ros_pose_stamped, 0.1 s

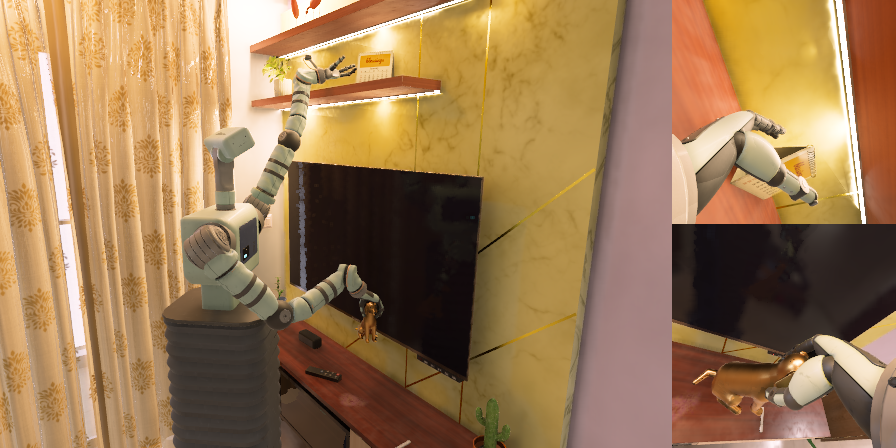R 483 112 1044, -6 20 -98, 97 26 0, 33, tips 12 20 104, 17 68 107, 4 63 106. L 366 492 1991, 84 -25 49, -42 -87 26, 81, tips 12 8 104, 18 -84 106, 3 -88 105. Camera 497 -1324 1672, -10 98 -20, 100 10 1
right_pose: {position: {x: 0.4831, y: 0.1122, z: 1.0438}, orientation: {x: -0.605, y: -0.789, z: -0.062, w: 0.083}}
right_gripper: {position: 0.0329}
right_thumb: {thumb_x: 0.0122, thumb_y: 0.0198, thumb_z: 0.1040}
right_index: {index_x: 0.0168, index_y: 0.0677, index_z: 0.1073}
right_middle: {middle_x: 0.0035, middle_y: 0.0630, middle_z: 0.1055}
left_pose: {position: {x: 0.3656, y: 0.4925, z: 1.9909}, orientation: {x: 0.506, y: 0.003, z: 0.824, w: 0.255}}
left_gripper: {position: 0.0806}
left_thumb: {thumb_x: 0.0125, thumb_y: 0.0084, thumb_z: 0.1039}
left_index: {index_x: 0.0176, index_y: -0.0845, index_z: 0.1057}
left_middle: {middle_x: 0.0035, middle_y: -0.0883, middle_z: 0.1053}

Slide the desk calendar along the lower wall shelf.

right_pose: {position: {x: 0.4827, y: 0.1123, z: 1.0452}, orientation: {x: -0.605, y: -0.789, z: -0.063, w: 0.084}}
right_gripper: {position: 0.0178}
right_thumb: {thumb_x: 0.0131, thumb_y: 0.0463, thumb_z: 0.0947}
right_index: {index_x: 0.0161, index_y: 0.0628, index_z: 0.1072}
right_middle: {middle_x: 0.0044, middle_y: 0.0421, middle_z: 0.0966}
left_pose: {position: {x: 0.3739, y: 0.4977, z: 1.9919}, orientation: {x: 0.517, y: -0.005, z: 0.833, w: 0.195}}
left_gripper: {position: 0.0802}
left_thumb: {thumb_x: 0.0125, thumb_y: 0.0086, thumb_z: 0.1041}
left_index: {index_x: 0.0177, index_y: -0.0871, index_z: 0.1048}
left_middle: {middle_x: 0.0034, middle_y: -0.0881, middle_z: 0.1054}
